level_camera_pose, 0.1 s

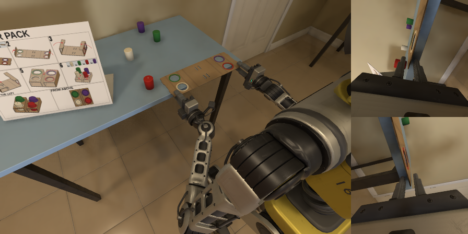R 306 534 670, -52 0 85, 0 -100 0, 22. L -2 534 483, -52 0 86, 0 100 0, 22. Base. Camera 1336, -1 82 57, 100 2 0
R577634418448500585500400500022 L500634371448500586500600500022 B500500500

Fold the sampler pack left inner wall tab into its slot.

R577634417448500585500400500000 L500634370448500586500600500000
